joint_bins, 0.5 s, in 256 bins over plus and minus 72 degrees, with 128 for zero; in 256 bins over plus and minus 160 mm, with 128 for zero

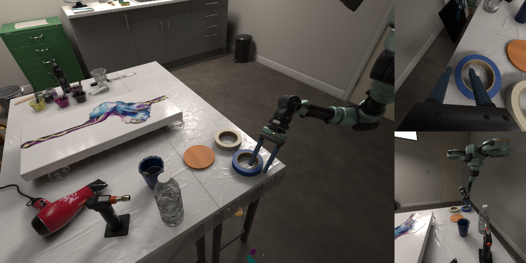R joints 127 35 -127 135 -120 78 -44, 344 78 765, 31 62 -72, 89 -45 0, 44. Torso joints 502. Camera 430 580 1349, 19 -73 -66, -97 -22 -4

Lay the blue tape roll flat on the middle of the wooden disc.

128 129 127 127 127 126 127 11 127
